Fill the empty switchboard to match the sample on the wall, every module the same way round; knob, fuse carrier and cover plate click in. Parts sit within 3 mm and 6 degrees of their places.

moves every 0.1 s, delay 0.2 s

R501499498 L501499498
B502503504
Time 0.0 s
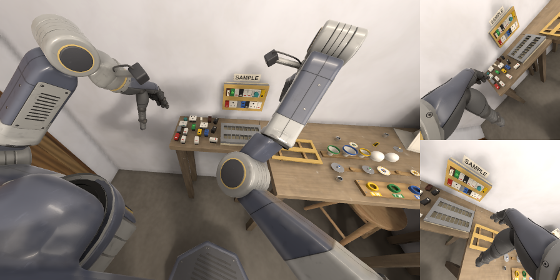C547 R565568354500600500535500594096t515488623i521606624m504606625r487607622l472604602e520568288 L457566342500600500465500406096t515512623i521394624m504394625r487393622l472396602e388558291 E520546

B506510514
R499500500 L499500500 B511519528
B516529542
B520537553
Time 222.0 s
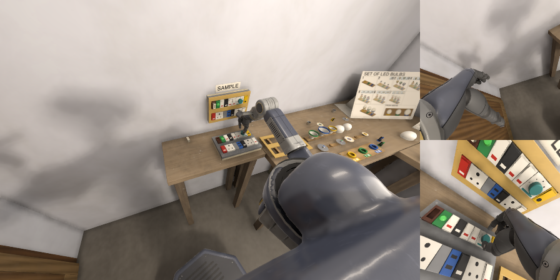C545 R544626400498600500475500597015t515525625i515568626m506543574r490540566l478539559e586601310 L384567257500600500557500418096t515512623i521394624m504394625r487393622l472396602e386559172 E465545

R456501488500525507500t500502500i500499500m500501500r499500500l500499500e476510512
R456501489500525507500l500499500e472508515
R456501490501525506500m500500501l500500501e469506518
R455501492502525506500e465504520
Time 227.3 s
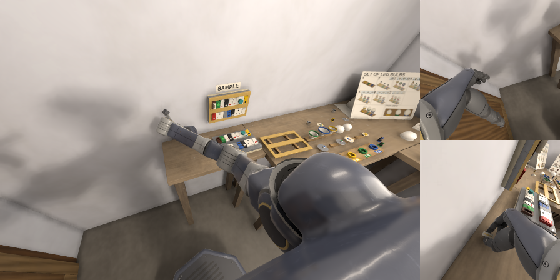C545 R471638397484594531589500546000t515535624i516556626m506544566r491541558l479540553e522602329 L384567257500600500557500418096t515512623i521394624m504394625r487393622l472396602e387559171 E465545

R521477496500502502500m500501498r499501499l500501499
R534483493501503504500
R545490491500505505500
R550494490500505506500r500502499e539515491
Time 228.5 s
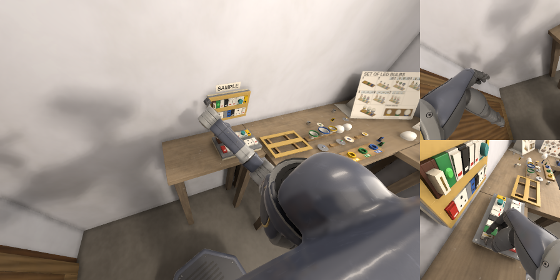C545 R512625389473589536593514533001t515535624i516556626m506545563r490543556l478542551e554614319 L384567257500600500557500418096t515512623i521394624m504394625r487393622l472396602e386559172 E465545

hold
R500501499
hold
hold
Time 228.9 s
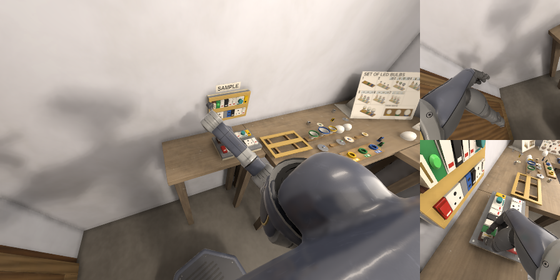C545 R515629388473589536594515532001t515535624i516556626m506545563r490543556l478542551e556616316 L384567257500600500557500418096t515512623i521394624m504394625r487393622l472396602e387559172 E465545

R501500500
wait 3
R501499500498502501500
R501500501497504502500
R500501501498503501500t503518493i503483493
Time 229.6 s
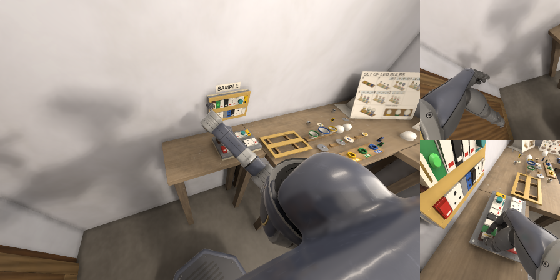C545 R515629388473589536594515531001t515535624i516556626m506545563r490543556l478542551e555616316 L384567257500600500557500418096t515512623i521394624m504394625r487393622l472396602e387559172 E465545

R500502500
R500502500
R500503499
R501502497
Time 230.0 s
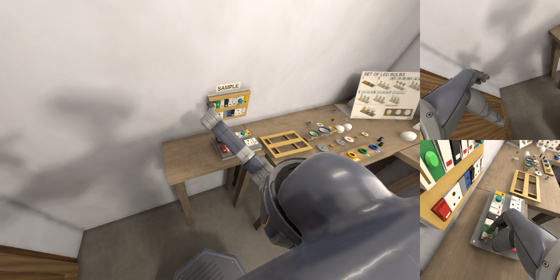C545 R515630389474590535595517528001t515535624i516556626m506545563r490543556l478542551e554615318 L384567257500600500557500418096t515512623i521394624m504394625r487393622l472396602e387559171 E465545

R502502497
R503501498
R503501499500500499500
R501501500499500495500
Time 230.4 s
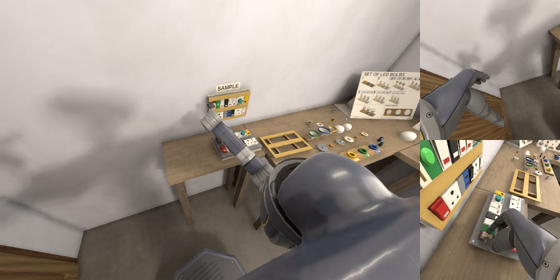C545 R515631388473590535595517528001t515535624i516556626m506545563r490543556l478542551e554616317 L384567257500600500557500418096t515512623i521394624m504394625r487393622l472396602e386559172 E465545

R498502501498500490500
R497503501498501489500
R497504501498501490500
R498505502498500493500
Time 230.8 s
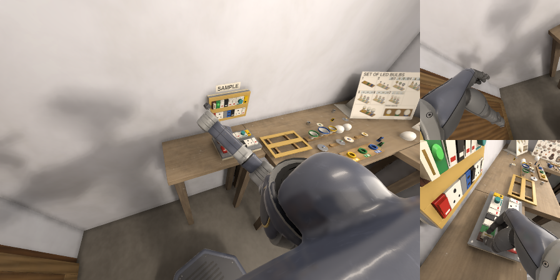C545 R515631388482593533596508527000t516535624i516556626m506545563r490543556l478542551e553615319 L384567258500600500557500418096t515512623i521394624m504394625r487393622l472396602e386559172 E465545

hold
R500504501
hold
hold
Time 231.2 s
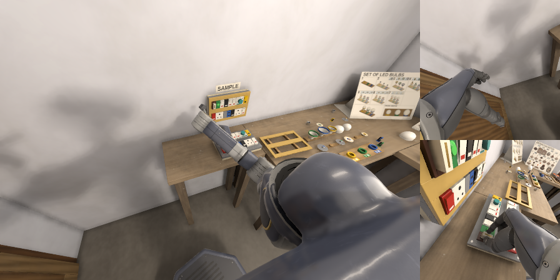C545 R514631389490594532596501527000t515536624i516557626m506545563r490543556l478542551e551612322 L384567258500600500557500418096t515512623i521394624m504394625r487393622l472396602e386559172 E465545

R500501501
R501498501500500501500
R502497501501500506500
R503497500502500511500
R504497499502500512500e510506491
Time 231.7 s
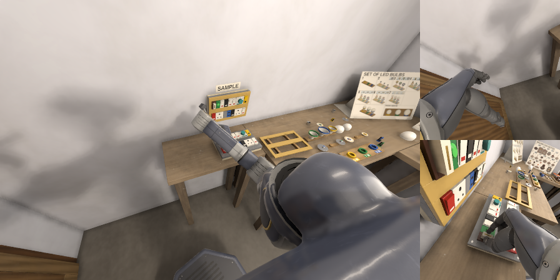C545 R514630389488594532596503527000t515536624i516557626m506545563r490543556l478542551e551612322 L384567258500600500557500418096t515512623i521394624m504394625r487393622l472396602e386559172 E465545

R504498499502500510500
hold
R501499499501500502500
hold
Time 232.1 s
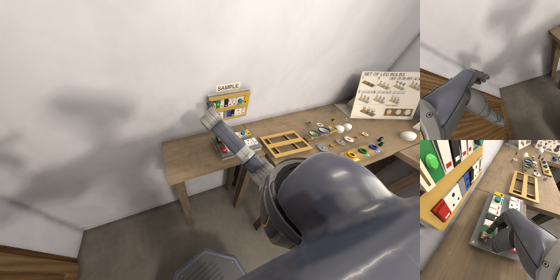C545 R515629389474590535595517527000t516535624i516557626m506545563r490543556l478542551e554615318 L384567257500600500557500418096t515512623i521394624m504394625r487393622l472396602e386559172 E465545

R501500499500500500500
hold
hold
hold
R500500499
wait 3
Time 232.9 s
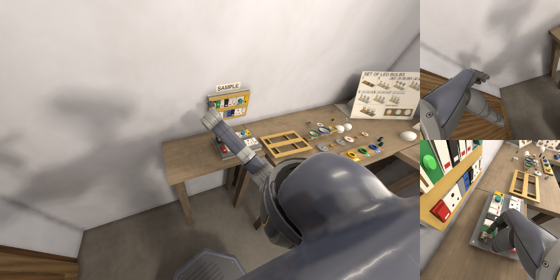C545 R515629388473590535595518527000t516535624i516557626m506545563r490543556l478542551e554615317 L384567257500600500557500418096t515512623i521394624m504394625r487393622l472396602e387559172 E465545

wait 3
R499501500499500499500
R498503501
R498503501
R500503499t502517495i503482493
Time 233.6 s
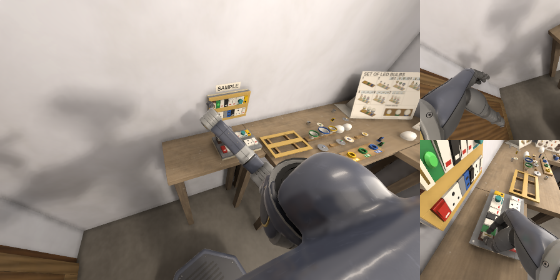C545 R515630388474590534595517527000t516535624i516557626m506545563r490543556l478542551e554615318 L384567257500600500557500418096t515512623i521394624m504394625r487393622l472396602e386559172 E465545

R502503497499499500500
R503502496
R503503497
R503503498500500498500
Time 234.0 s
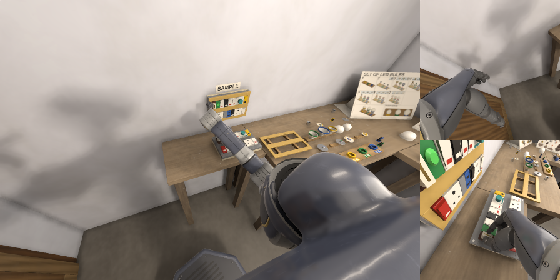C545 R514630389474590534595517528000t516535624i516557626m506545563r490543556l478542551e554615318 L384567257500600500557500418096t515512623i521394624m504394625r487393622l472396602e386559172 E465545

R501503499499500494500
R498504500498500490500
R497505501497500489500
R497506500497501490500
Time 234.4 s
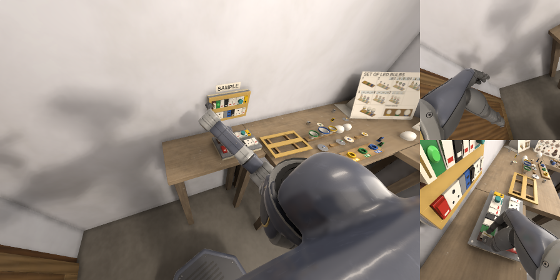C545 R515630388479592533595512528000t518535624i516556626m506545563r490543556l478542551e554615318 L384567257500600500557500418096t515512623i521394624m504394625r487393622l472396602e387559172 E465545

R499506500498501494500t498517494
hold
hold
R501503500
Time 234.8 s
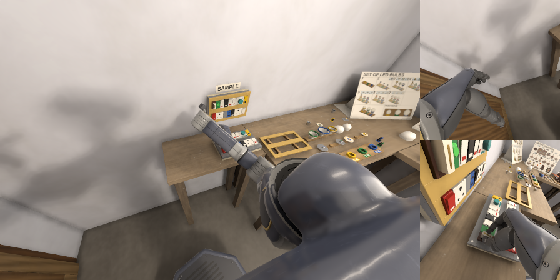C545 R514630389490594532596501527000t518536624i516557626m506545563r490543556l478542551e551612323 L384567258500600500557500418096t515512623i521394624m504394625r487393622l472396602e387559172 E465545

R501500500
R502499499500500505500
R504499499502500511500
R505498499503500512500e510507490
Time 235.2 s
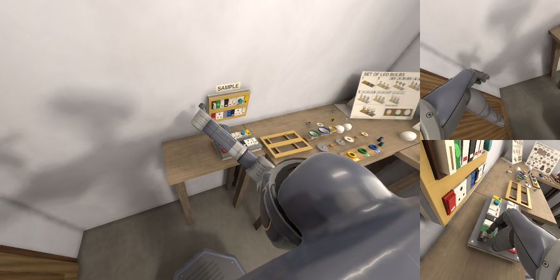C545 R514630389489595531596502527000t517536624i516557626m506545563r490543556l478542551e550612323 L384567258500600500557500418096t515512623i521394624m504394625r487393622l472396602e387559172 E465545

R504498498502500510500e509504493
Re504502496
R501499500
hold
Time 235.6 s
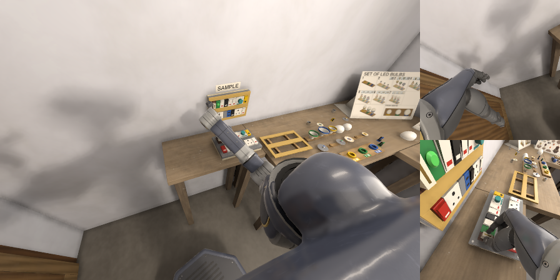C545 R515629388475591533595516527000t515536624i516557626m506545563r490543556l478542551e554614319 L384567257500600500557500418096t515512623i521394624m504394625r487393622l472396602e386559172 E465545

hold
hold
hold
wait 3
R499501500499499500500
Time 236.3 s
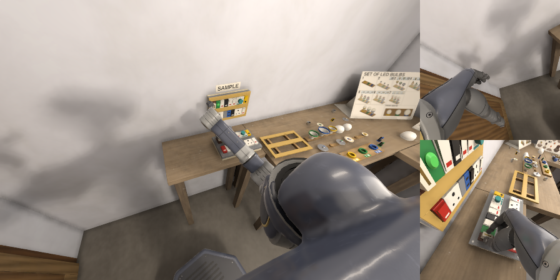C545 R515629388475591533595517527000t515536624i516557626m506545563r490543556l478542551e554615318 L384567257500600500557500418096t515512623i521394624m504394625r487393622l472396602e387559172 E465545

R497503501
R498503501499500499500
R500503499
R502503497
R503503496
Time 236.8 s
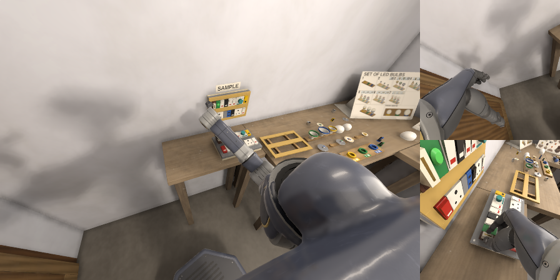C545 R514630389475591532595517528000t515536624i516557626m506545563r490543556l478542551e553614319 L384567257500600500557500418096t515512623i521394624m504394625r487393622l472396602e386559172 E465545

R504503497
R504503498499500498500
R501503499499500494500
R499504500498500491500
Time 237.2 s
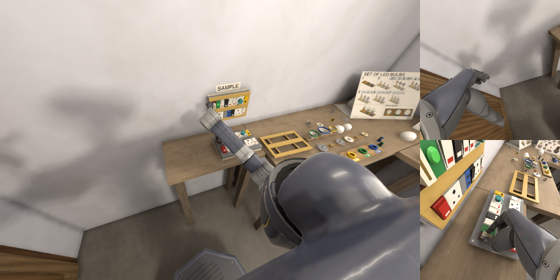C545 R515630388475591532595516527000t517535624i516557626m506545563r490543556l478542551e554615318 L384567257500600500557500418096t515512623i521394624m504394625r487393622l472396602e387559172 E465545

R497505500497500489500
R497505500498500490500
R498505500498500494500
hold
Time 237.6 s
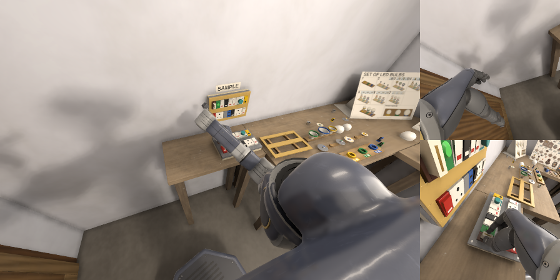C545 R515631389484594531596507527000t516536624i516557626m506545563r490543556l478542551e552612322 L384567257500600500557500418096t515512623i521394624m504394625r487393622l472396602e387559172 E465545

hold
hold
R501506499t502525489i506472487m500500501r500500501
R501508499t503533483i507465480
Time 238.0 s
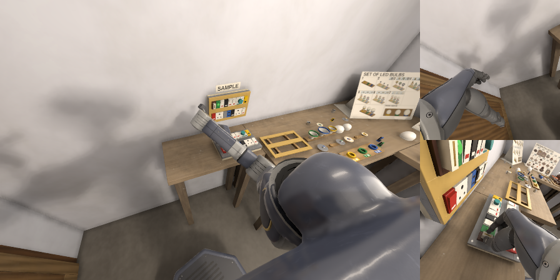C545 R514631389491595530596500527000t516536624i516557626m506545563r490543556l478542551e550611323 L384567258500600500557500418096t515512623i521394624m504394625r487393622l472396602e386559172 E465545

R501509499t503534483
R501510500i508464479m500500499r500500499
R501510500
hold
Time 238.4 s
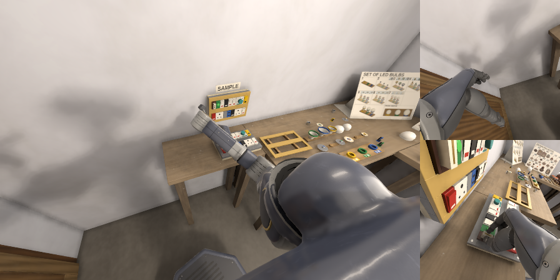C545 R514631389491595530596500527000t516537624i516557626m506545564r490543557l478542551e550612323 L384567258500600500557500418096t515512623i521394624m504394625r487393622l472396602e387559172 E465545

hold
R500505500t501517493i503480492
R500502500t501500500i500499500
R501501500t500498500i500501500
Rt500498500i500502500
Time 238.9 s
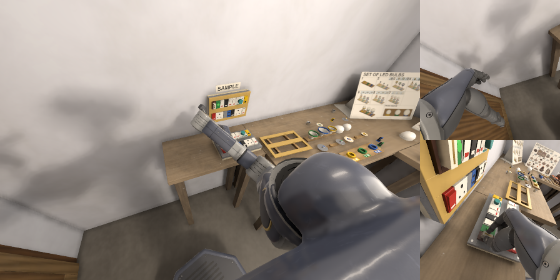C545 R514631389491595530596500527000t516536624i516557626m506545563r490543556l478542551e550612323 L384567258500600500557500418096t515512623i521394624m504394625r487393622l472396602e386559172 E465545

Rt501497500i500503500
R500500499t500495500i499506499m500500502r500499502l500499501
R500496499t500494500i499507499m500497504r500497503l501497503e495502499
R501493499t499498500i499507499m500500506r500498506l501498505e490505497
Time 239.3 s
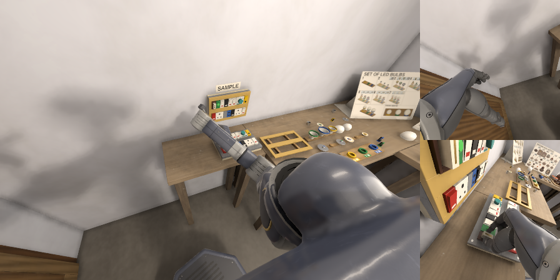C545 R514631388491595529596501527004t516533624i516559626m506545563r490543556l478542551e550612323 L384567257500600500557500418096t515512623i521394624m504394625r487393622l472396602e387559172 E465545

R501495499i500502500m500498505r500499504e492505497
R501498499i500499500m500500506
Rm500500505r500500502l500501503
Ri500498500m500501504
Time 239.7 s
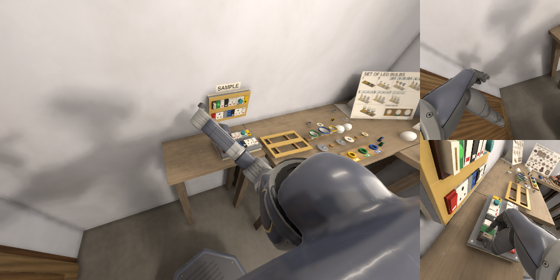C545 R514629388491595529596501527010t515530624i515566625m507543569r490541561l479539556e547613322 L384567257500600500557500418096t515512623i521394624m504394625r487393622l472396602e387559172 E465545

R501498500t500494500i500505500m500500502r500500502l500500503e497501499
R500492500500498500500t500491500i500508500m500500502r500500502e484509492
R501488499499495499500r500500502e480512489
R502492498498488499500r500500502e494509491
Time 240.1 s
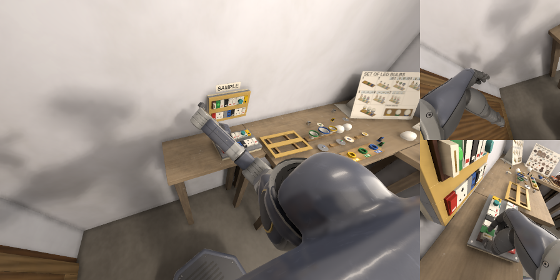C545 R514629388491595529596501528013t515527624i515567625m507543573r490541563l478540559e547613321 L384567257500600500557500418096t515512623i521394624m504394625r487393622l472396602e386559172 E465545

R502497498497481498500
R503499497497476498500
R502500497496474498500
R502500497496473497500
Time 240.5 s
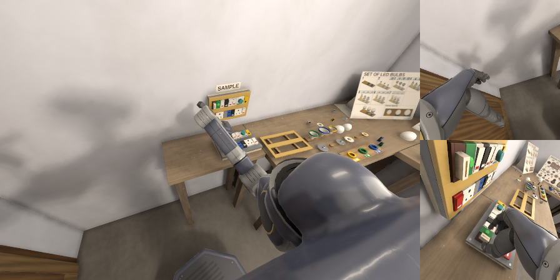C545 R515626388488597523587500548022t515521624i515572625m507543574r490541565l478539559e544618317 L384567257500600500557500418096t515512623i521394624m504394625r487393622l472396602e387559172 E465545

R501500497497473496500
R501500497497473496500e516502493
R501500497497473496500
R502500497498474496500
